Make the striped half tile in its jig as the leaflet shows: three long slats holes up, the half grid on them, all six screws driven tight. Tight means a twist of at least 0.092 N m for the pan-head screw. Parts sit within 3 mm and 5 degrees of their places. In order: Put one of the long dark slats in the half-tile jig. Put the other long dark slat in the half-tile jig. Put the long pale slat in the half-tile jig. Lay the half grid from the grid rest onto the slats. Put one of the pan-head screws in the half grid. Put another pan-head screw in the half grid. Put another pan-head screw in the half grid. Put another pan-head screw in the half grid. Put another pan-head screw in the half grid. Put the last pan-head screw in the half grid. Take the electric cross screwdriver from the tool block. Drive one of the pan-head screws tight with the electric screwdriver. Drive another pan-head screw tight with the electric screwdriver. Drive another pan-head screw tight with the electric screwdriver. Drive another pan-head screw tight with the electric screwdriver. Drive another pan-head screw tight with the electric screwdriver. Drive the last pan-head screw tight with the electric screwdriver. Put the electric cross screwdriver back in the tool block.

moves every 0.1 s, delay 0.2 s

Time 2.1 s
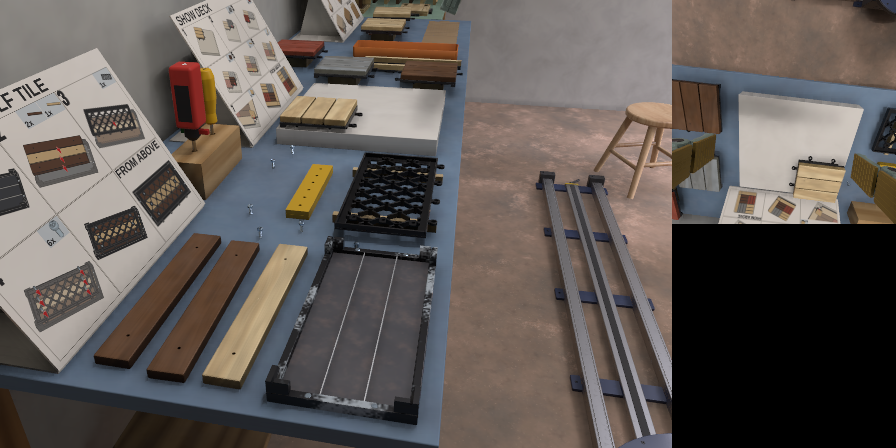C530 R563556580469595509475501403176e623386505

hold
R497502490500498500500
R491504475500494500500
R485506458500489501500
R481508446499486501500
R479509439499484501500
R478509437499483501500
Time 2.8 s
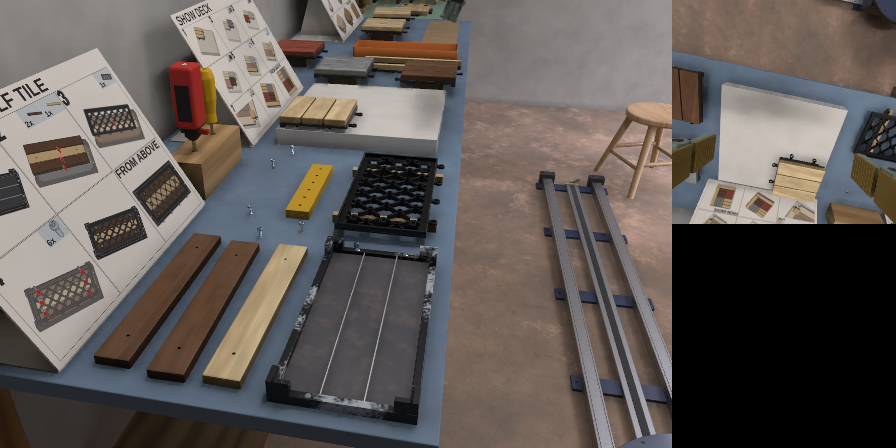C530 R558558567467594505487501401176e620384502

R478509436498483501500
R478510436497483501500
R478510436497483501500
R478510436497483501500
R478510436497483501500
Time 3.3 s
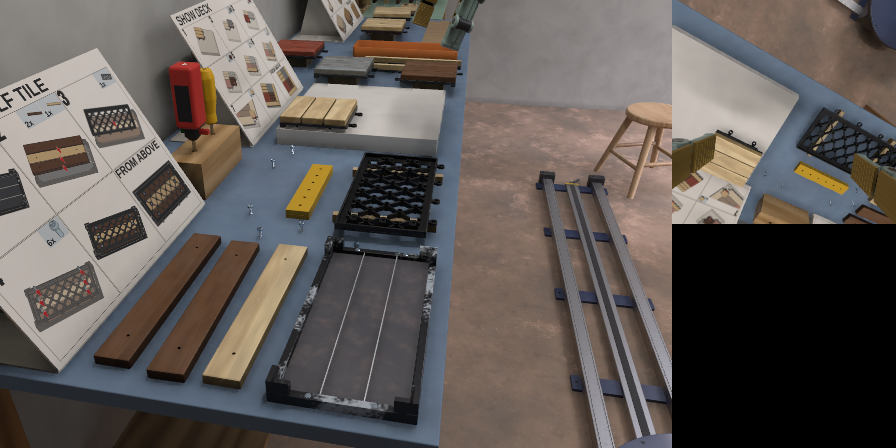C530 R546564532466594495518501402176e610381491

R477510436497483501500
R477509436497483501500
R478510436497483501500
R478510437497483502500
R478510436497483502500
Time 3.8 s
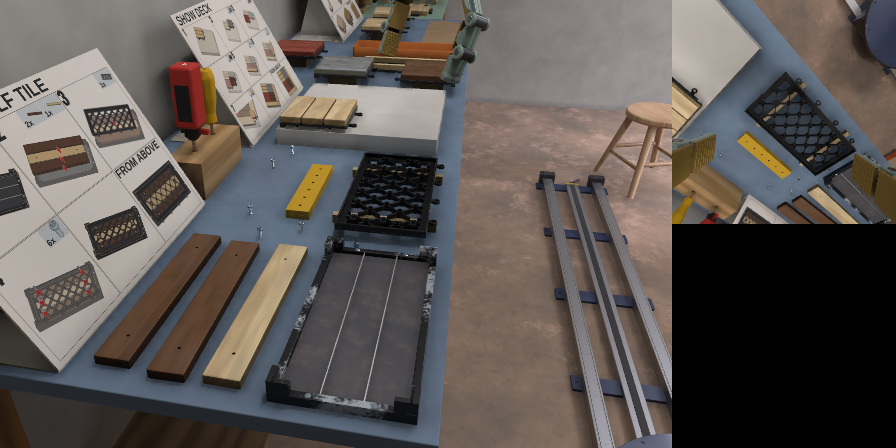C530 R533569497470594484547500412176e596382479

R478509436497483501500
R477509436497483501500
R478509436497483502500
R478510436497483502500
R477509436497483502500
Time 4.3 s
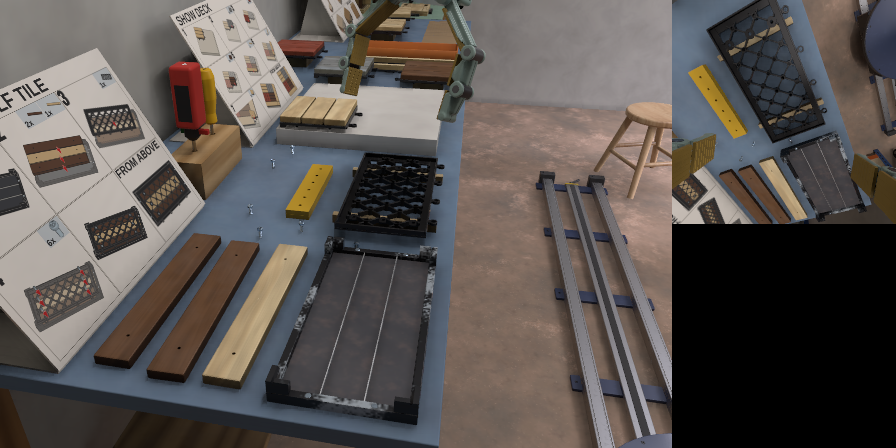C530 R521574463476593473573499431176e580385465

R477509437497484502500
R478509436497484501500
R477509436497483501500
R477511437498484502500
R478515439498485502500
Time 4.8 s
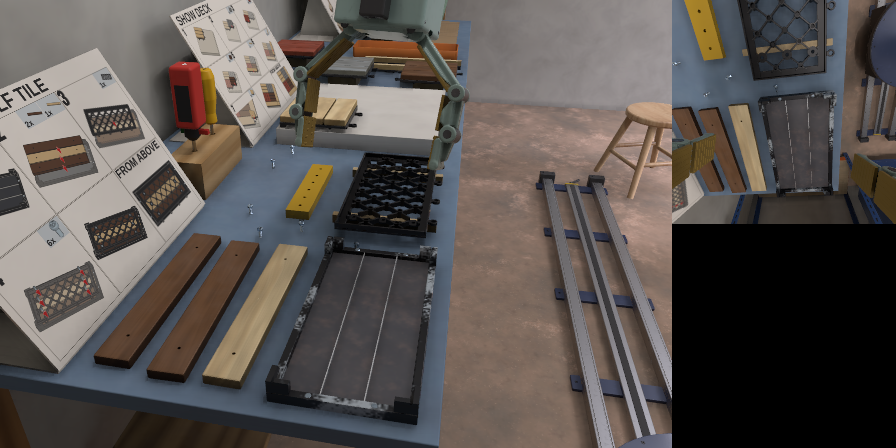C530 R508580428485593465591499458176e563391446

R483520453497488502500
R491526474497493502500
R496522491
R498512497498500501500
R499504499
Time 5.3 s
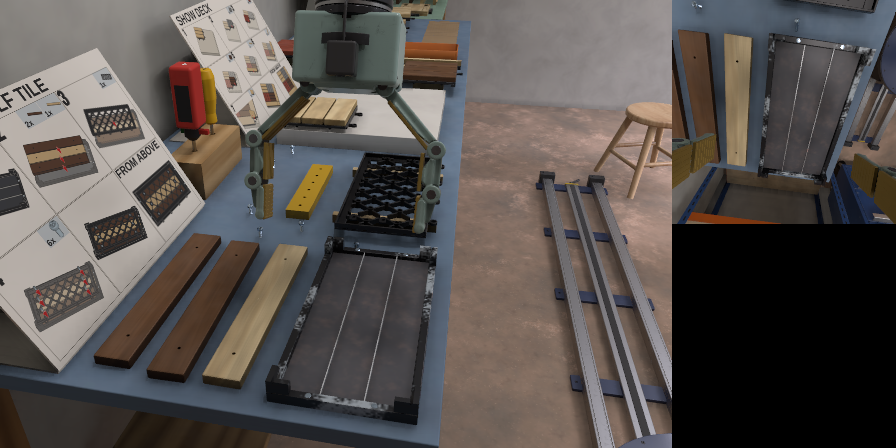C530 R500591404492592462598499479176e549401429

hold
hold
hold
R486502502499500501482
R471504503499500501460
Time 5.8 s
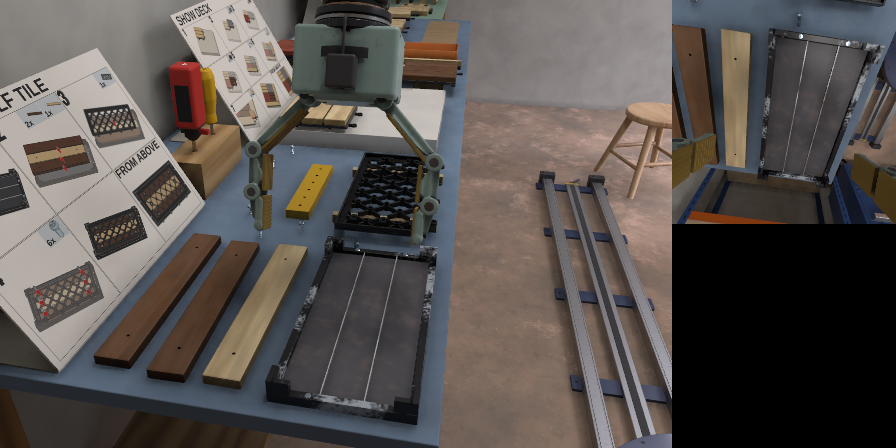C530 R499593403492591461598500478176e546404430

R462505505499500500460
R460505504499500500460
R458505505499500501460
R457505504499500502460
R457504504499500503460
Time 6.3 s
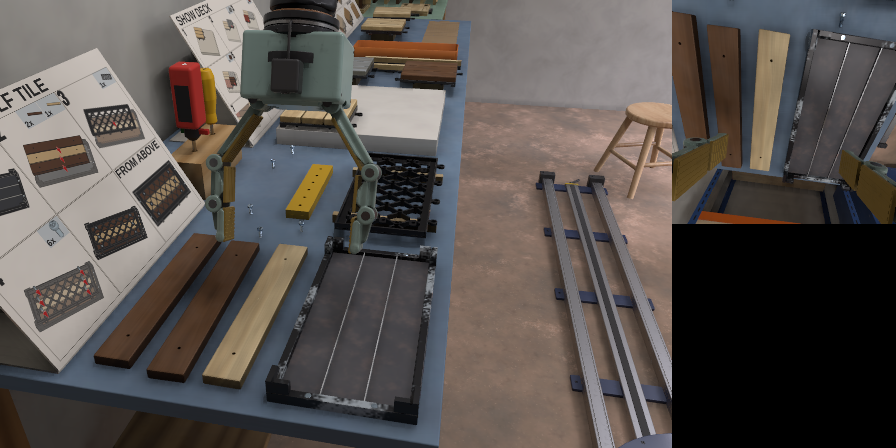C530 R482595406493591459598499479144e541411431

R458505505499501503460
R462504504499501502462
R468503503
R480502501
hold
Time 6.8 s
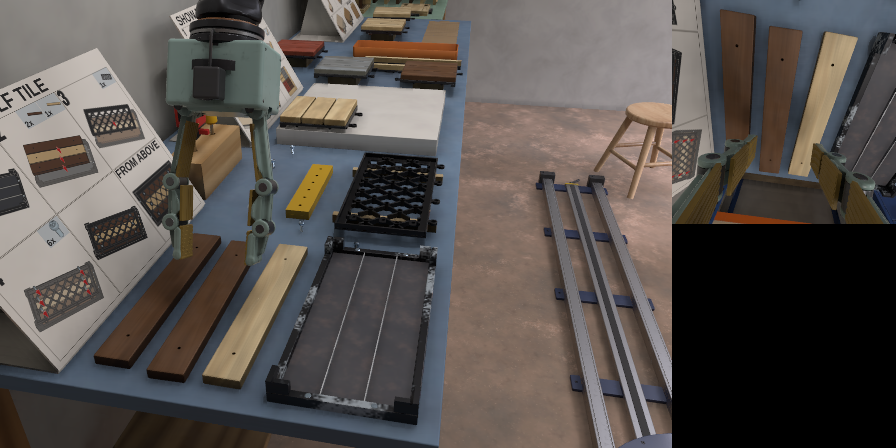C530 R460597408493590457598498480072e533423433

hold
hold
R500500501
hold
R500501500500500501493
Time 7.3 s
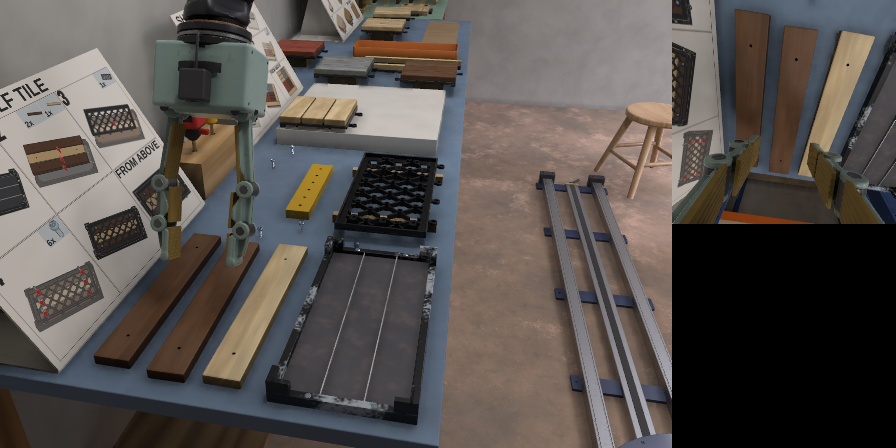C530 R457598409491590457598500479070e532425433

R500510500
R500520500500500500486
R499527500
R500528500
R500523501
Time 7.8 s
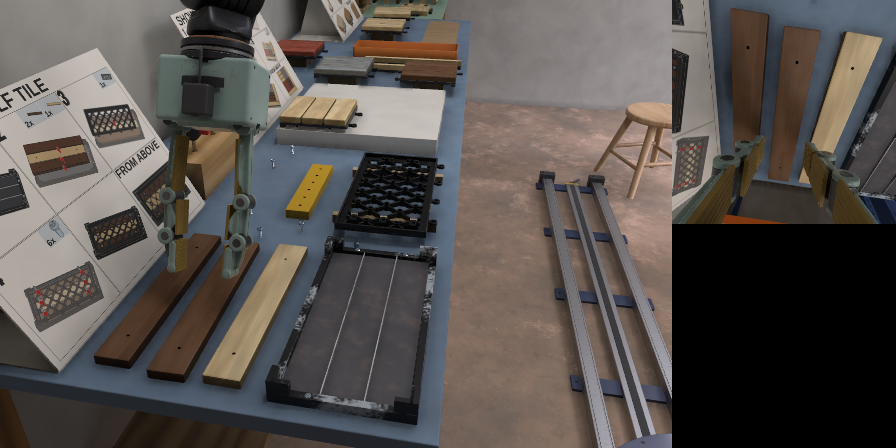C530 R457604409491590457598500479056e530428433

R500517501
R500508500
hold
hold
R500500500501500500500
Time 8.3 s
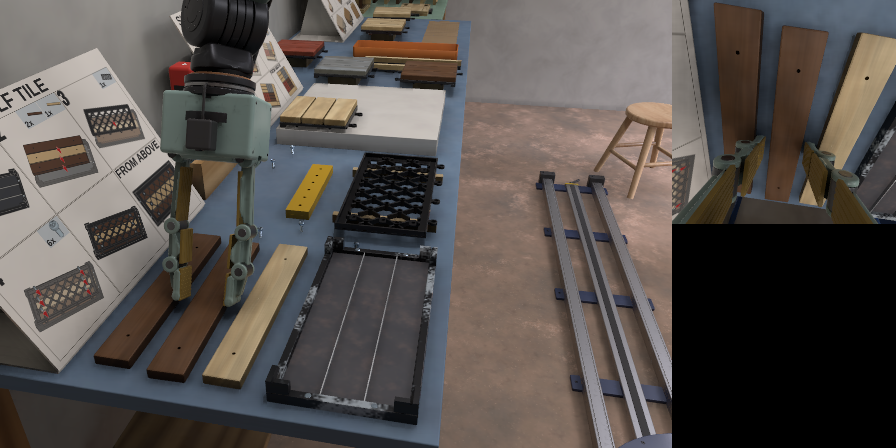C530 R457613409491590457598500479056e526437434

hold
R500500500500500500460
R500500500500500500460
R501500500500500500460
R500500500500500500460
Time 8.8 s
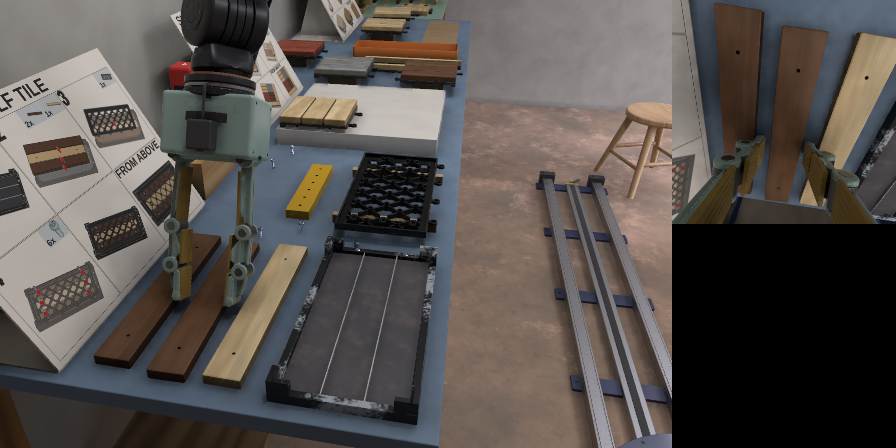C530 R457613409491590458598500479055e526436434

R500500500500500500490
R500500500500500500490
R500500500500500500490
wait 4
R502485500
R506471499
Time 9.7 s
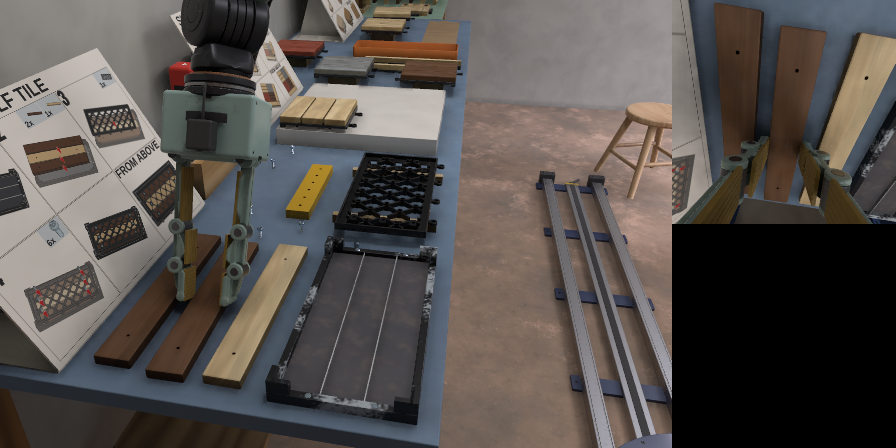C530 R457613409491590458598500479044e526436434

R520468496
R534476493
R544488491
R549497490
R550505489499500498500
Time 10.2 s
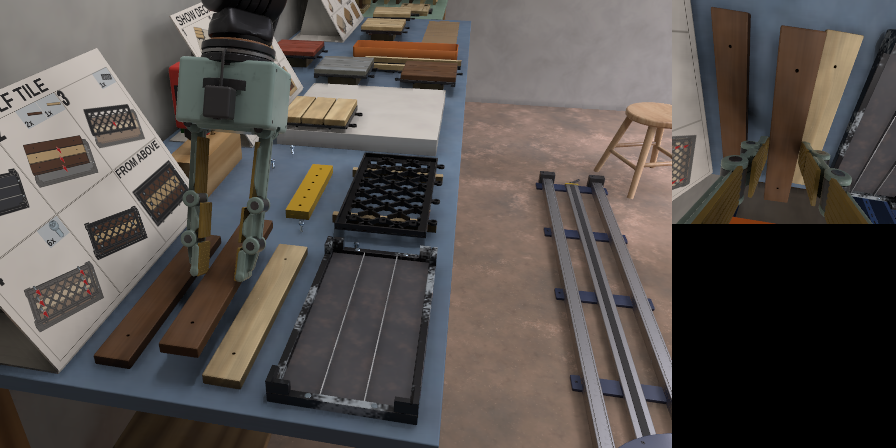C530 R465602407489590458598502478044e533423432

R551504489
R551503490
R551504489500499498500
R551504489
R549503489
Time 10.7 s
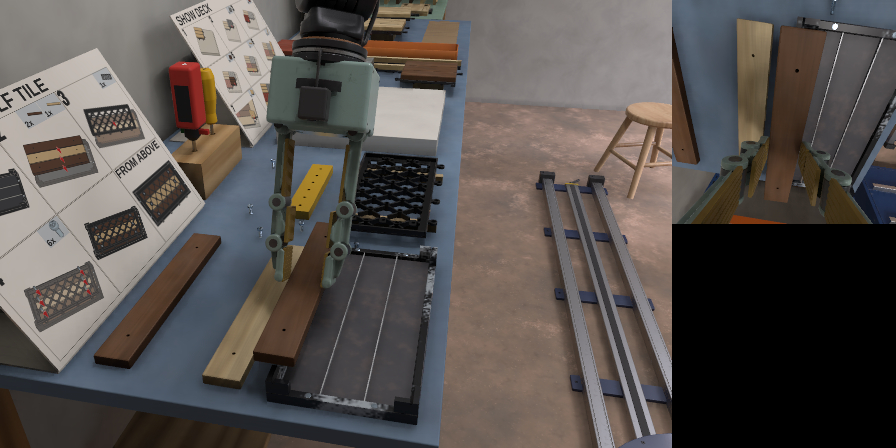C530 R493602402488590458597503477044e540413431

R541504491
R532504493499500498500
R520502496
R510501498
hold
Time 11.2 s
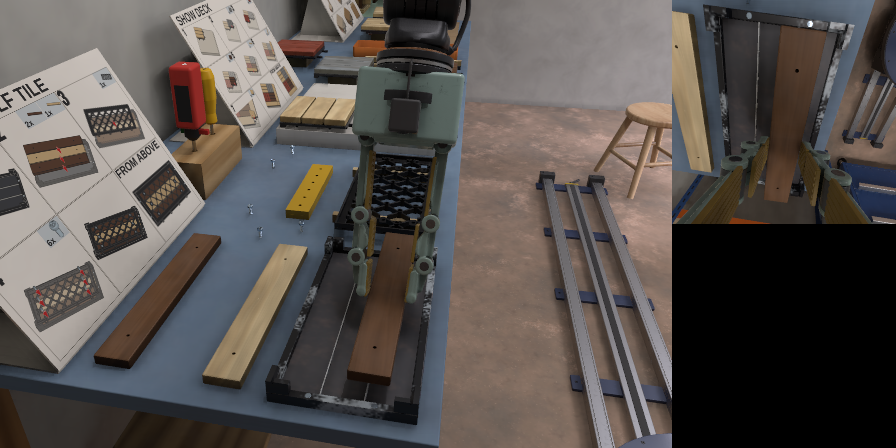C530 R516604396488590459597502477044e542410429

hold
hold
R501506500
R502513500
R502513500
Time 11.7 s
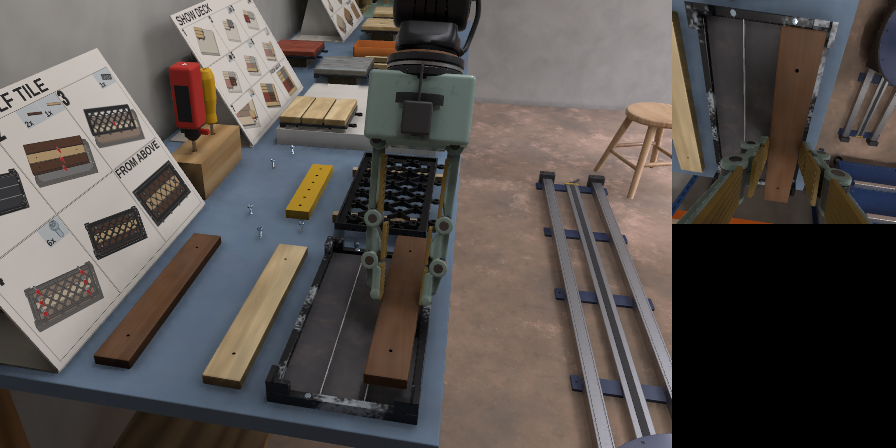C530 R519604396489590458597501477044e542410429

R502509500
R501507500
R500508500
R500505500
hold
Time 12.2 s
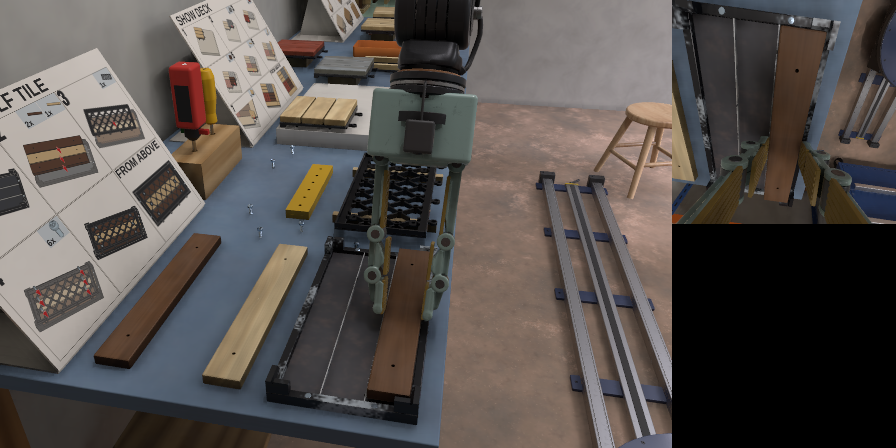C530 R519610396489590458597501477044e538416430

hold
R500500500500500500511
hold
R499500500
hold
hold
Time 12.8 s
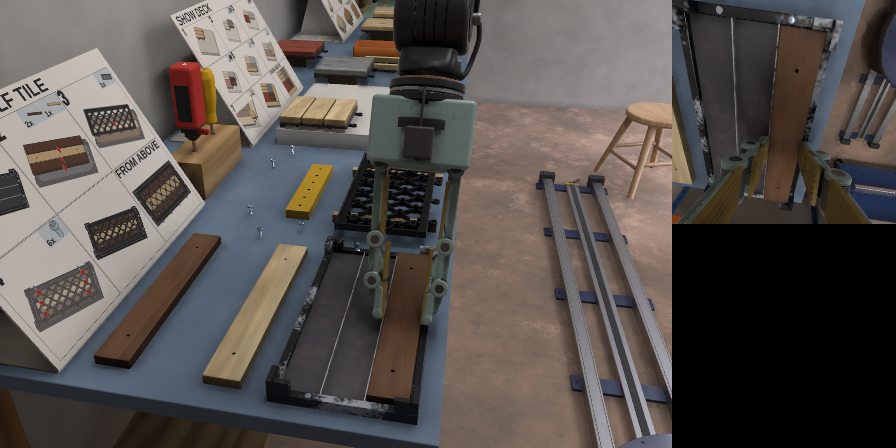C530 R519611396489590458597501477044e537417430

hold
hold
hold
R498485501
R493470502
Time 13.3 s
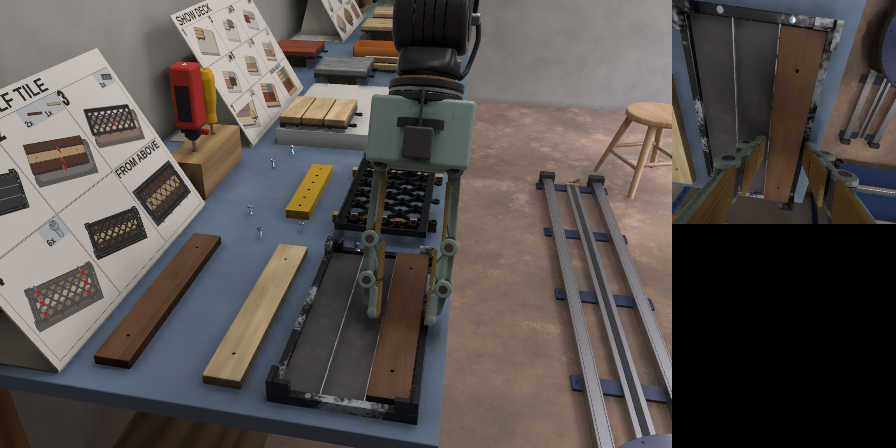C530 R519611396489590458597501477056e537417430

R479469505500500500503
R461479508500500499505
R450490511
R448496512500499500505
R446501512
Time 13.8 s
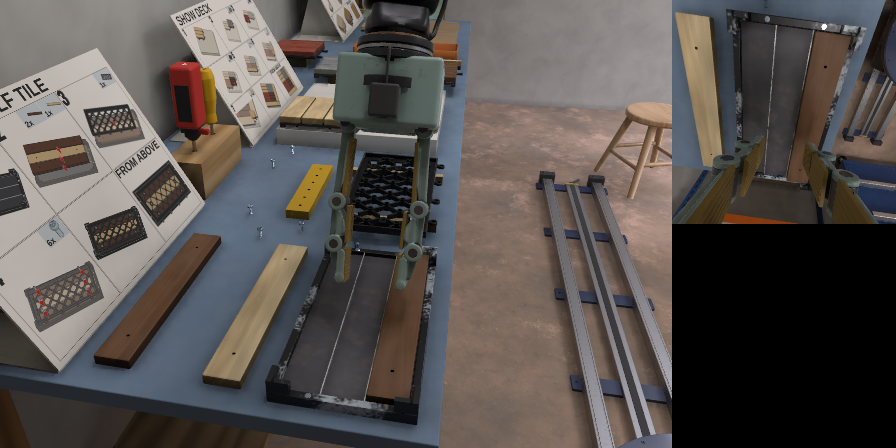C530 R507599399489590458597501477061e544408429

R445500512
R446499511
R445499511499501502504
R445500511
R446500512500502502500
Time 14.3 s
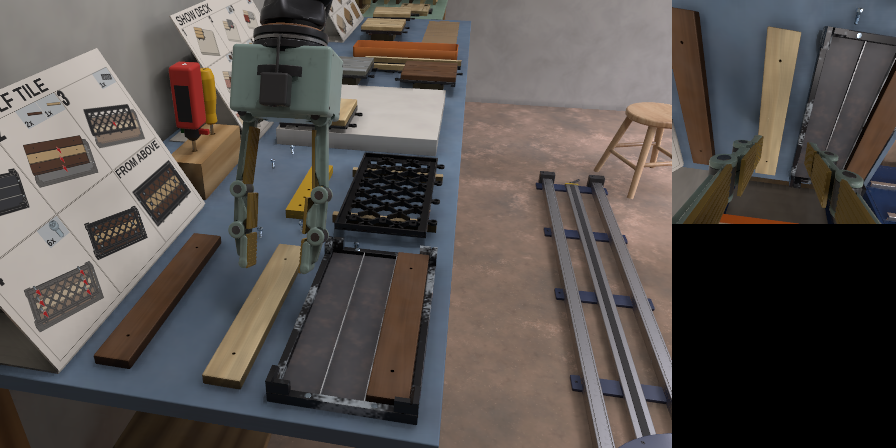C530 R478598406492590458598499479065e538415432

R446500511
R446500511500501503503
R452500510
R462500507
R478500503499501503500
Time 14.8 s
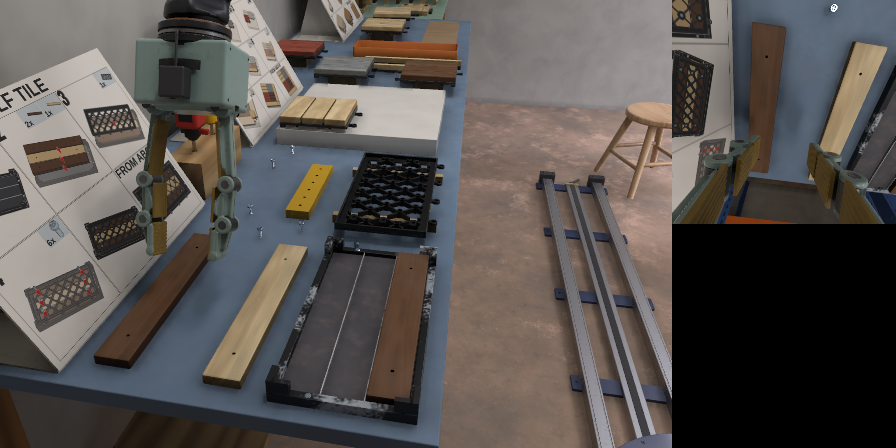C530 R449598413493591458598498478069e530429434

hold
hold
hold
R500500500500501501500
hold
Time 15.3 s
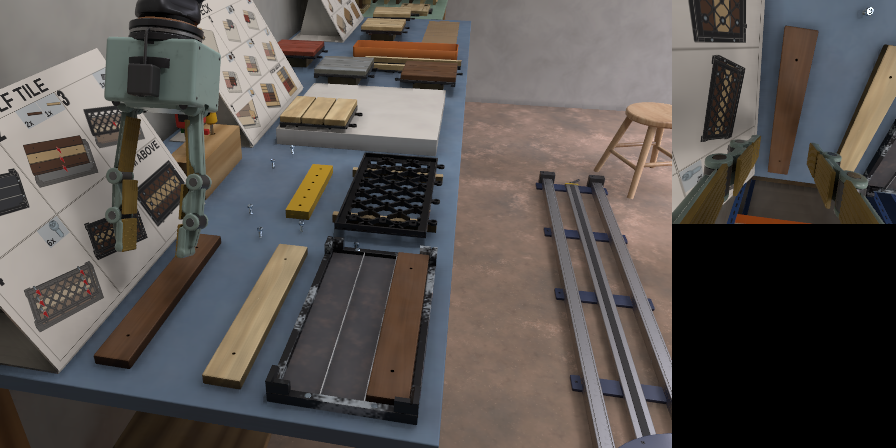C530 R441598415491590457598499478069e527435436

R500501500500500500494
R499510500
R499520500500500500487
R500526500
R500527500499501501500
